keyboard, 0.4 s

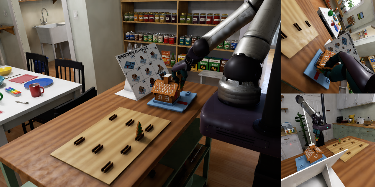R 186 440 1096, 18 94 30, -85 0 53, 3, tips 15 37 124, 23 55 125, 7 55 126, -9 38 59, -21 40 54. Base. Camera 629, -2 41 91, 100 4 0

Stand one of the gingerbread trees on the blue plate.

> d30 f18 w86 i1 q1 l1 x3
